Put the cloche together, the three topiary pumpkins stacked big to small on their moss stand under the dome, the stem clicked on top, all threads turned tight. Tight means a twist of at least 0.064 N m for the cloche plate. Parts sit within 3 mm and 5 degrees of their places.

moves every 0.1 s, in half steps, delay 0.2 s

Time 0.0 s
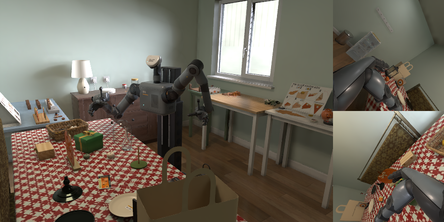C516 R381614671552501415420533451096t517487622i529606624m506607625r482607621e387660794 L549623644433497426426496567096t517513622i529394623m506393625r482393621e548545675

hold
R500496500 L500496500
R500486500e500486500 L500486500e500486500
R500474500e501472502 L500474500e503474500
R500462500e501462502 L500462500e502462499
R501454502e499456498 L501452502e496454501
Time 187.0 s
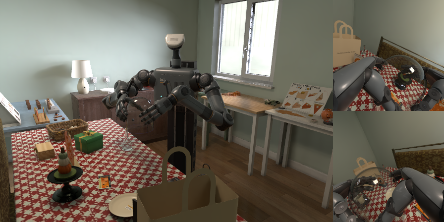C516 R455589553569557456447499415096t516479618i530614620m506609624r483601621e401604670 L470591547420559514518501598096t517520618i530382617m506386622r482395621e581616596

Ri501483507m497491502 Li500512506m498508502 B544497442
Ri501483506m497491501 Li500513506m498508502 B540497449
Ri501484506m497491501 L496496511i500513505m498508502 B536497456
R513498497i501483506m497491501 Li501513505m498508502 B531498462
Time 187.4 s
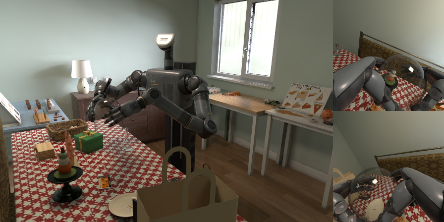C516 R420590549559557443431499427096t516479618i530614620m506609624r483601621e390604675 L433591540425559530537501593096t517520618i530381617m506386622r482395621e552616567

Ri501484506m497491502 L499496511i501512505m498508502 B526498471
Ri501483506m497491502 Li501512505m498508502 B519499479
Ri501484506m497491502 Li501512506m498508502 B514499485
R515498496i501483506m497491501 L501496510i501513506m498508502 B509499491
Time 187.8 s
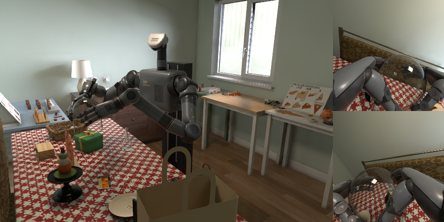C516 R396590550551557436422499437096t516479618i530614620m506609624r483601621e384604679 L409591539429559539549501587096t517520618i530382617m506386622r482395621e530616551

Ri501484506m497491502 Li501513506m498508502
Ri501483506m497491501 Li501513505m498508502
Ri501484506m497491502 L499496511i501512505m498507502
Ri501483506m497491501 Li501512505m498507502
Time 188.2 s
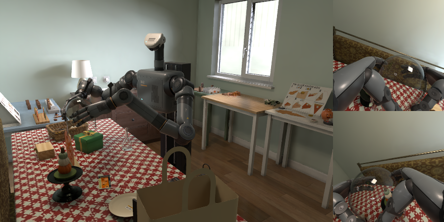C516 R391590550549557434420499439096t516479618i530614620m506609624r483601621e381604679 L402591539431559541552501586096t517520618i530382617m506386622r482395621e524616547

Ri501484506m497491502 Li501513506m498508502
Ri501483506m497491501 Li501513506m498508502
Ri501484506m497491502 Li501513506m498508502
Ri501483506m497491501 Li501513506m498508502
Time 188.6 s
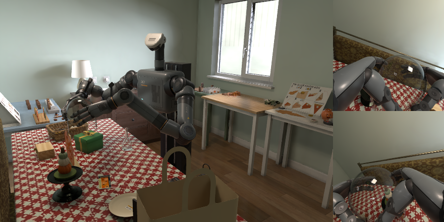C516 R391589550549557434421499439096t516479618i530614620m506609624r483601621e381604679 L403590539430559541552501586096t517520618i530382617m506386622r482395621e524616547

Ri501484506m497492502 Li501513506m498507502
Ri501483506m497491501 Li501513506m498507502
R507500489500498500500i501484506m497492502 L494498505i501512505m498507502 B500500500
R500500472500502500500i501483506m497491501 L486500486498508501500i501512505m498507502
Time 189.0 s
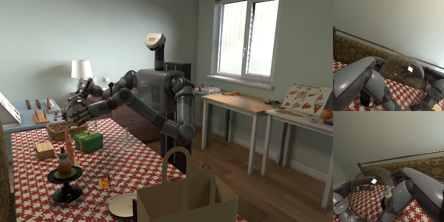C516 R391589551549557434420499440096t516479618i530614620m506609624r483601621e382604679 L403590539430559541552501585096t517520618i530381617m506386622r482395621e524616547

R492500452500506500500i501484506m497492502 L475500464498512501500i501512505m498508501
R485504432498508501500i501483506m497491502 L466500440498516501500i501513506m498508502
R479504416498510501500i501484506m497491502 L459502425498516501500i501513506m498508502
R478502411498512501500i501483506m497491501 L456502422498516504500i501513506m498507502
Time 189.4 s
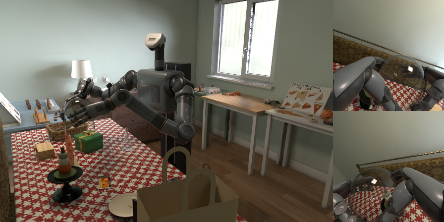C516 R389589546547557433419498442096t516479618i530614620m506609624r483601621e382604674 L401590535432559543554502584096t517520618i530382617m506386622r482395621e522614545

R478504414497512500500i501484506m497491501 L457502424497518503500t500487504i501513506m498507502
R482514422497510500500i501483506m497491501 L461512431497516503500i501513506m498508502
R486526433498508501500i501484506m497492502e516496445 L465526446497514503500i501513506m498508502
R495546457i501483506m497492502e515506472 L477544472i501513506m498507502
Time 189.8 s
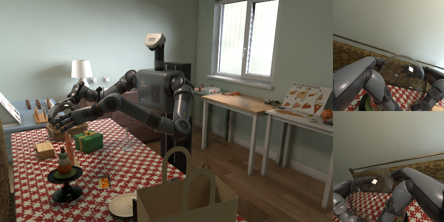C516 R382590529540556428413498450096t516479618i530614620m506609624r483601621e384604658 L393591516436559550563502578096t517520618i530381617m506386622r482395621e516606539

R505562481i501484506m497492502e516520494 L487558497i501512505m499507501
R509568492i501483506m497491501e518528503 L493568511i501513506m499507502
R511568494i501483506m497491501e518526506 L495566512i501513506m499507502
R511570494i501483506m497491501 L495568512i501512505m499507502
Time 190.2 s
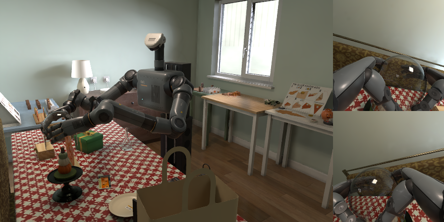C516 R379600520536556426411497454096t516479618i530614620m506609624r483601621e387606652 L389601506438559552566503575096t517520618i530381617m506386622r482395621e511604539

R509570492i502484506m497491502 L493570511i501513505m499507501
R511570494i502484506m497491502 L493570511i501512505m499507501
R509568495i502484506m497491502 L495566512i501512505m499507501
R509554495i502483507m497491502 L495552512i501512505m499507502
